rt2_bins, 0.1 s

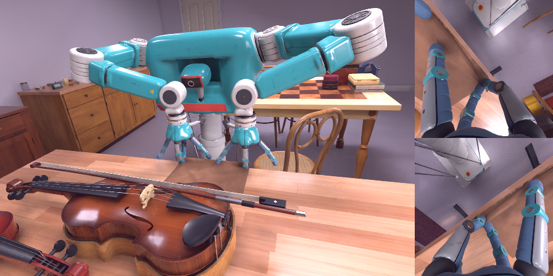R 342 14 22, 0 1 -100, 99 13 0, 0, tips 0 -5 125, 89 0 115, 0 7 125, -84 0 118. L 341 222 22, 0 -1 -100, -99 -13 0, 0, tips 0 5 125, 85 0 117, 0 -7 124, -85 0 117. Camera 954 338 390, -85 -32 -41, -32 94 -9

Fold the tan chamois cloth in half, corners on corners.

0 123 128 132 128 128 128 255 128 128 128 127 128 129 128 128 128 129 128 129 123 128 132 128 128 128 254 128 128 128 127 128 128 128 128 128 129 128 128
